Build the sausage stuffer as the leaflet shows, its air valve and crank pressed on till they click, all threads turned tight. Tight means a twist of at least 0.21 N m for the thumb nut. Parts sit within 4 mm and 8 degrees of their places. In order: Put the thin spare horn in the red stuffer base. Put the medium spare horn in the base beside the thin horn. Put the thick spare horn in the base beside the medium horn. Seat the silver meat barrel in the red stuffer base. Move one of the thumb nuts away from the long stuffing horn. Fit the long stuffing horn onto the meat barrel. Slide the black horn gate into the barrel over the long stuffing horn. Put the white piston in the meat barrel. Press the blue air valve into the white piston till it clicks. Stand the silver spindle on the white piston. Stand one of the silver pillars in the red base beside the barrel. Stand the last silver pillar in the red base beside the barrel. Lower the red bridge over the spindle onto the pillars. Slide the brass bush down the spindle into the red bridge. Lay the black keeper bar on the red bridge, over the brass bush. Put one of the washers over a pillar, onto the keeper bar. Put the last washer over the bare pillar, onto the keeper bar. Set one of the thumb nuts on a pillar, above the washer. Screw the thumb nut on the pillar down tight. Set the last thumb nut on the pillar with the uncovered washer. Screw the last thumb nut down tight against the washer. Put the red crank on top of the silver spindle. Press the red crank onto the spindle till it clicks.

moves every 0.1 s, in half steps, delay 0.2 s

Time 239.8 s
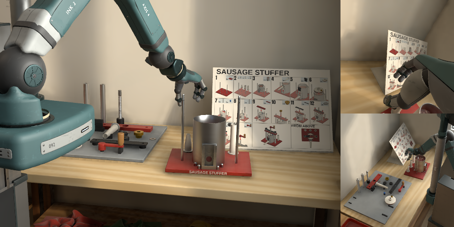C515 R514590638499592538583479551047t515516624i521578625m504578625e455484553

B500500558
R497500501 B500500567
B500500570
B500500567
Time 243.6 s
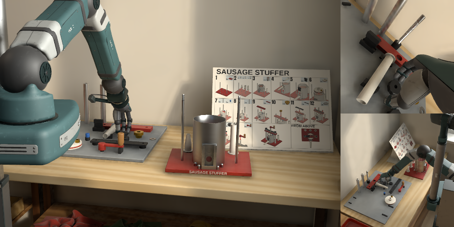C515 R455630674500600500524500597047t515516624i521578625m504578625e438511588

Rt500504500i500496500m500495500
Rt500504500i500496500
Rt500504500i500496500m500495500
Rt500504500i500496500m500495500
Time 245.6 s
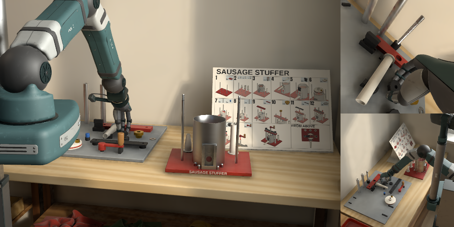C515 R455628674500600500524500597025t516526624i521566625m504566625e438510588

R559476458500512500500
R572490445500514500500
R567506445498514499500
R556524455498512499500
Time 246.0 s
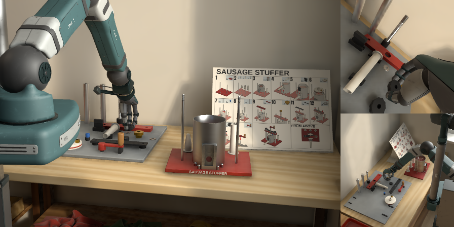C515 R463621668500600501530499595025t516526624i521566625m504566626e440503583

R537538469500508500500
R519542485500504500500
R506534494
hold
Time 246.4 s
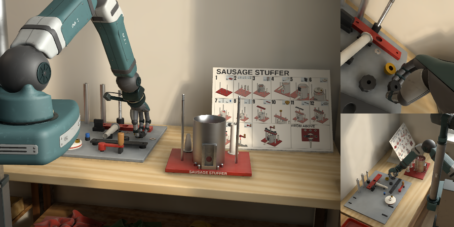C515 R473626660500600500537500593025t516526624i521566625m504566626e446503581

hold
hold
hold
Rt500506499i500497500m500498499
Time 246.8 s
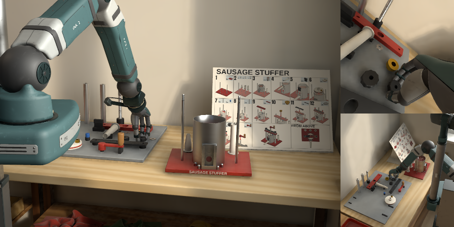C515 R473630659500600500537500593025t516526624i521566625m504566626e447506583

R500500500t499500500i500499500m500499500
Rt500498500i500502500m500502500
Rt500496500i500504500m500504500
Rt500492500i500510500m500510500
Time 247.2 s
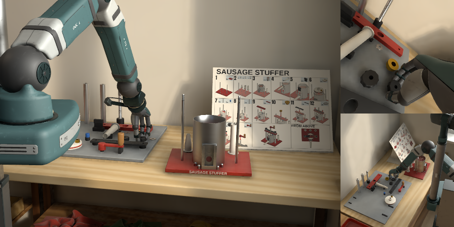C515 R473630659500600500537500593026t515525625i522566625m504567626e447506583

hold
Rt500496500i500505500m500505500
hold
hold
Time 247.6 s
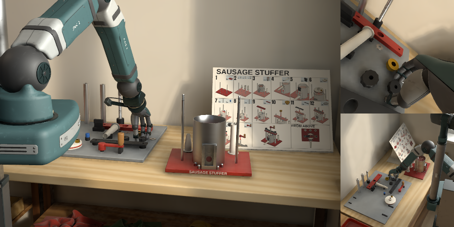C515 R473630659500600500537500593043t515518625i522575625m504576626e447506583

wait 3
R500478500
R500456500499502502500t500505500i499495500m500495500
R503452499498510508500t500508499i499497500m500497499
R503460499495518515500t500504500i500496500m500496500
R504466501494524519500t500509498i500495499m500497499
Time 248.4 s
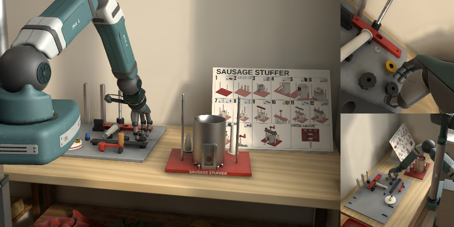C515 R473626659500600500537500593041t515518625i521575625m504575626e446503581

R501468503493528521500t500499500i501500500m501500500
R495472509493530523500i500500501m500499500
R489480515493530523500i500502501
R483488522491530522500
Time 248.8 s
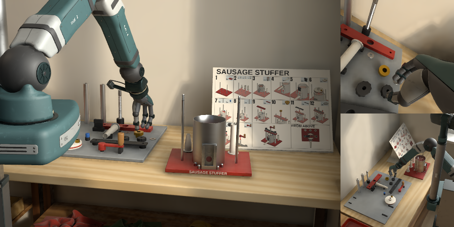C515 R473618659487599498551509586028t515526624i521569625m504571625e446499579

R480494525491530522500
R477494526489530522500
R475494528490530520500
R473494527490530520500
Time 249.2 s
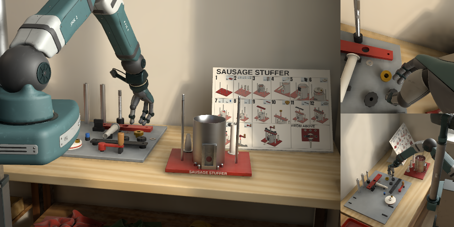C515 R470615663470595497565523572033t515523624i521571626m504571625e445500580

R473494527490532518500
R473494527488532517500
R471494527486532517500
R470496524487532515500
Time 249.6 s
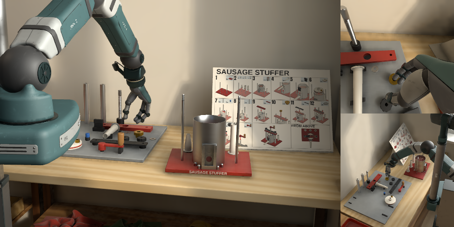C515 R464614669457590498575537554033t515523624i521571626m504571625e444505583

R469494526488532513500
R467494525486532512500
R470496524484534512500
R475504520484534510500
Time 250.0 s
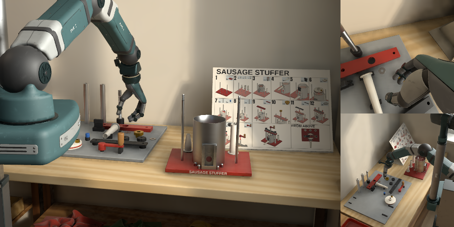C515 R457612675447585501580550532033t515523624i521571626m504571625e441510587

R482514511485534508500
R491526503486534506500
R497532501488532505500
R500532500491526503500
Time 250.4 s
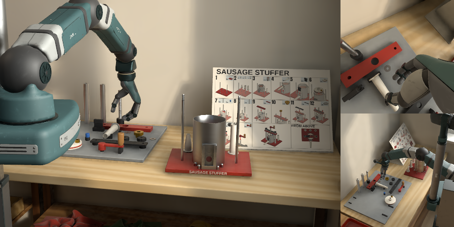C515 R452613679442581505581558507033t515523624i521571626m504571625e439519591

R501528498493518502500
R501516498496510501500
hold
R500500500
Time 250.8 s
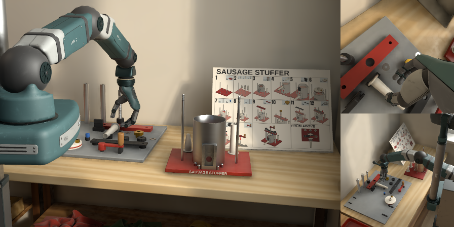C515 R452619679441580511579560487033t515523624i521571626m504571625e439526594

hold
R497502501
R486518504
R474534504500502500500
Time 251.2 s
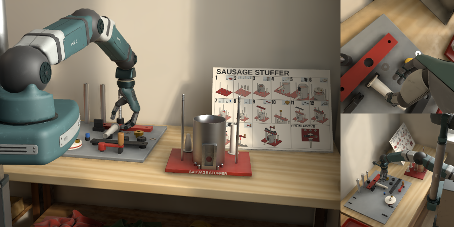C515 R452620679441580511579560485033t515523624i521571626m504571625e440528594

R469542505
R474534504500500500500
R485520502
hold
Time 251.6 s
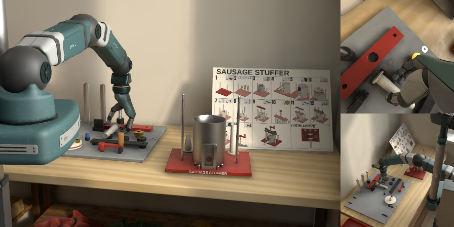C515 R447627680441580511578560485033t515523624i521571626m504571625e438531595

hold
Rt500505500i500494499m500496500
Ri500494500
Rm500496500
Rt500504500i500496500m500496500
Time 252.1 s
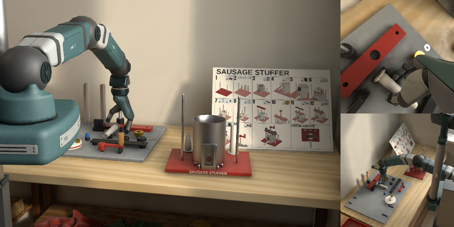C515 R446628680441580511578560485031t515523624i521570626m504570625e437533595

R498502499t500503500i500494500m500496500
Rt500503500i500494500m500496500
Rt500499500i500500499m500498500
Rt501510497i500494497m500498499
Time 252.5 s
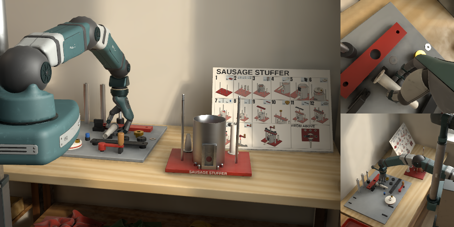C515 R446628680441580511578560485020t515529624i521563626m504564625e437533596

Rt502521493i499488495m501495498
Rt503528489i499482493m501492496
Rt503526490
hold
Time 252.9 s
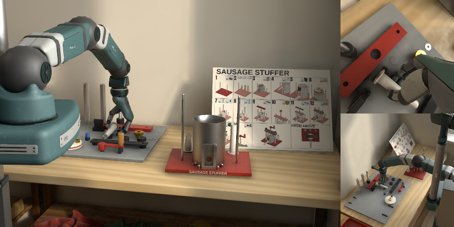C515 R446628680441580511578560485017t515530624i521562625m504563625e437533596

Rm500492497
hold
hold
R500478500500498500500
R500452500
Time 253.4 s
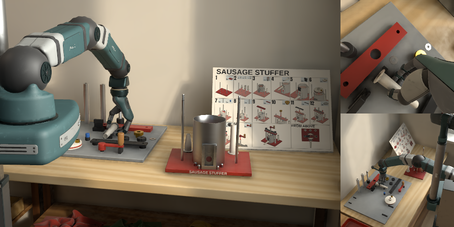C515 R446628680441580511578560485016t516531623i521562625m504563625e437533596

R500422500500494500500
R501406498500490500500
R502392501500486500500
R502388501500484500500
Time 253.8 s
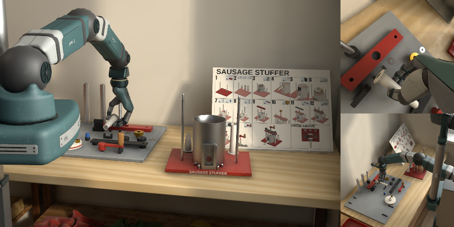C515 R446617680441580509579560487016t516531623i521562625m504563625e436528594

R502386501500484500500
R504386499500484500500
R519392491500486500500
R537398482498488499500
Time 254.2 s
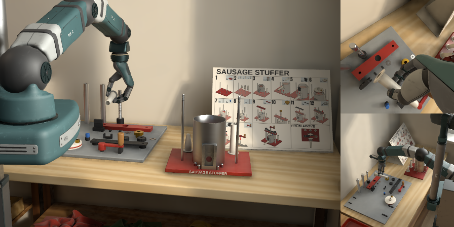C515 R446595680440580504580560496016t516531623i521562625m504563625e436517591

R559414470498492499500
R577434461
R590458453
R595476444500502500500
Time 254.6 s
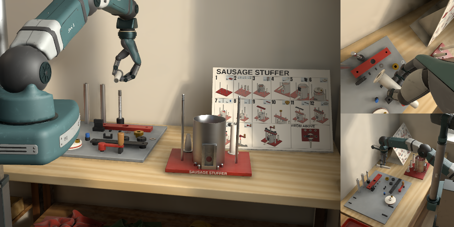C515 R455575676440580499580560502016t516531623i521562625m504563625e439509587

R595490437500504500500
R593496435500506500500
R590500432500506500500
R589500429500506500500
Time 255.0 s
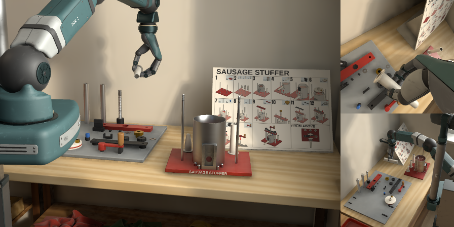C515 R474571664440580500580560500016t516531623i521562625m504563625e447501580

R586500424500506500500
R583500421500506500500
R577498419500506500500
R577500415500506500500
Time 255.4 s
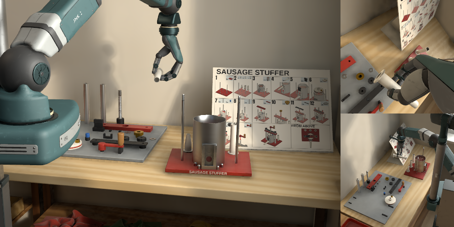C515 R492571650440580503580560497016t516531623i521562625m504563625e454495571

R573500412500506500500
R570500409499506502500
R564498407499506502500
R561500404500506500500
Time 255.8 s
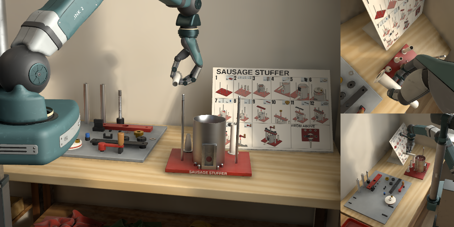C515 R507571632440580506580560494016t516531623i521562625m504563625e459489562

R555500402500506500500
R552500399500506500500m500491496
R548502398500506500500
R545510397
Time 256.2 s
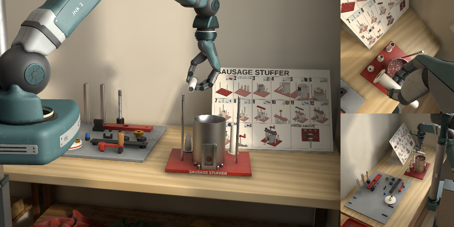C515 R518571615441580508579560490016t516531623i521562625m504563625e463485553

R537528401
R532550409
R522576429500494500500
R515594452500490500500
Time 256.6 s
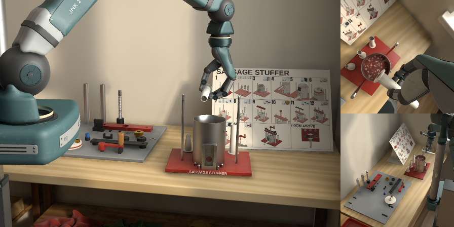C515 R528575592441580510579560488016t516531623i521562625m504562624e465482543

R508606475500486500500
R503606490500486500500
R501590498500490500500
R499566497501494498500
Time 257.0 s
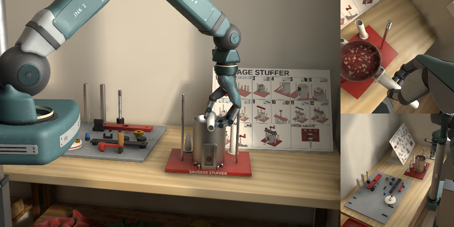C515 R530591583440580506580560493016t516531623i521562625m504562624e472486542

R498536499
hold
R500500500500500500500
hold
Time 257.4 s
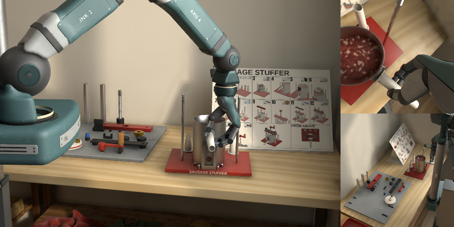C515 R530606582440580503580560497016t516531623i521562625m504562624e477492545

hold
R500506500499504502500
R500510500499508502500
R500510500499508502500
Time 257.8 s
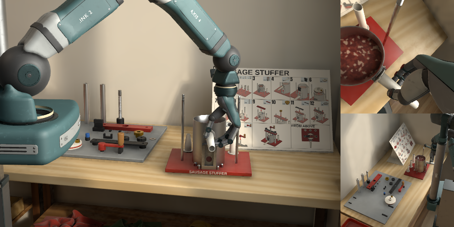C515 R530606582440580503580560497016t516531623i521562625m504562624e477492545

hold
hold
hold
R500506500
R501512498
